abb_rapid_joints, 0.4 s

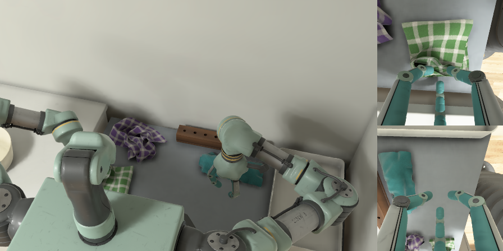R joints 65 42 -70 119 118 -125 -34, 421 -186 99, 0 0 -100, -87 49 0, 36, tips 0 -26 146, 23 13 147, -22 13 147. L joints 90 53 -121 119 -117 61 -95, 397 224 30, 0 -21 -98, -83 -55 12, 31, tips 0 24 147, 20 -12 147, -21 -12 147. Torso joints 386. Camera -302 -239 1205, 63 15 -76, 24 -97 0
T_ROB_R: MoveAbsJ [64.5,41.9,-70.4,119.2,118.3,-125.3,-34.0], vmax, fine, tool0;
T_ROB_R: g_MoveTo 36.0;
T_ROB_R: Set_thumb [0.0,-26.0,146.4];
T_ROB_R: Set_index [22.8,13.2,147.0];
T_ROB_R: Set_middle [-22.4,12.8,146.8];
T_ROB_L: MoveAbsJ [90.2,53.1,-121.0,119.0,-117.4,60.7,-94.9], vmax, fine, tool0;
T_ROB_L: g_MoveTo 31.3;
T_ROB_L: Set_thumb [0.0,23.7,146.8];
T_ROB_L: Set_index [20.4,-11.7,146.9];
T_ROB_L: Set_middle [-20.6,-11.9,146.6];
Set_torso [386.1];

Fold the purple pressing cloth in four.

T_ROB_R: g_MoveTo 35.9;
T_ROB_R: Set_thumb [0.0,-26.1,146.4];
T_ROB_R: Set_index [22.9,13.2,146.9];
T_ROB_R: Set_middle [-22.0,13.1,146.7];
T_ROB_L: MoveAbsJ [93.4,52.5,-121.8,120.6,-118.3,65.0,-94.5], vmax, fine, tool0;
T_ROB_L: g_MoveTo 34.4;
T_ROB_L: Set_thumb [0.0,25.4,146.8];
T_ROB_L: Set_index [22.2,-12.7,146.9];
T_ROB_L: Set_middle [-21.4,-13.0,146.6];
